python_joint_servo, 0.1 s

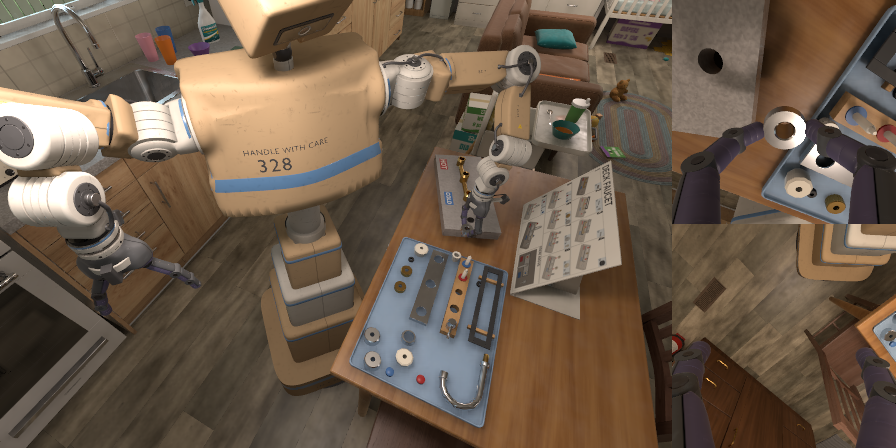R joints 150 49 -129 127 -77 35 69, 296 -336 1163, 0 0 -100, 0 100 0, 126, tips 0 -74 146, 0 74 147. L joints 78 92 -124 115 -47 -17 -88, 161 499 847, 0 0 -100, 97 -24 0, 33, tips 0 26 145, 0 -24 146. Torso joints 594. Base. Camera 663 -113 1663, -62 20 -76, 33 94 -2
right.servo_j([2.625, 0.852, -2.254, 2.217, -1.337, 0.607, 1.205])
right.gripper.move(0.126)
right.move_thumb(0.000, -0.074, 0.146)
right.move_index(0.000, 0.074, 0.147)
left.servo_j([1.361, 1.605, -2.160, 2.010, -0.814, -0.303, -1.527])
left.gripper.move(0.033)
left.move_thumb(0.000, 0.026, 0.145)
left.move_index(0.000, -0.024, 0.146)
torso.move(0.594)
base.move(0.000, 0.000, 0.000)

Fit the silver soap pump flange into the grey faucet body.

right.servo_j([2.624, 0.850, -2.254, 2.216, -1.336, 0.606, 1.205])
left.servo_j([1.306, 1.763, -2.178, 1.955, -0.718, -0.246, -1.735])
left.gripper.move(0.018)
left.move_thumb(0.000, 0.008, 0.139)
left.move_index(0.000, 0.002, 0.136)
